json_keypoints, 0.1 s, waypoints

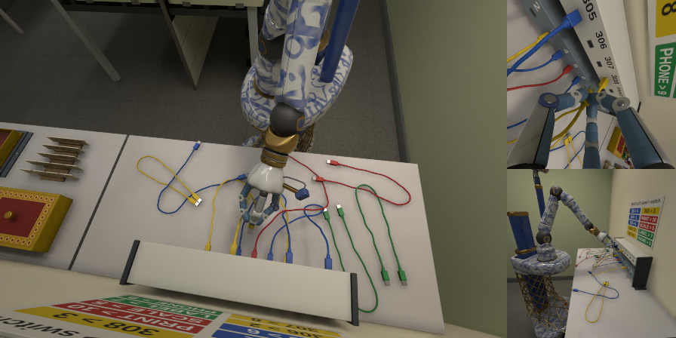R 542 235 1007, 77 13 -62, 55 -63 55, 4, tips 0 -14 145, 1 1 143, -12 8 145. Base. Camera 629 330 1566, -32 -28 -90, -56 83 -5
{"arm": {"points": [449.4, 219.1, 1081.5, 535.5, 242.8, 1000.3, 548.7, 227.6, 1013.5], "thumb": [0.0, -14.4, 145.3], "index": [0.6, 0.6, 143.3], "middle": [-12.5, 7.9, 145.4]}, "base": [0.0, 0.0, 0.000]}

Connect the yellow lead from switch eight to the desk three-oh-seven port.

{"arm": {"points": [459.2, 215.4, 1067.3, 548.2, 246.3, 992.3, 559.2, 233.0, 1002.5], "thumb": [0.0, -2.7, 139.6], "index": [-12.5, -7.2, 133.4], "middle": [4.3, -2.1, 134.5]}, "base": [-0.1, 0.1, 0.000]}
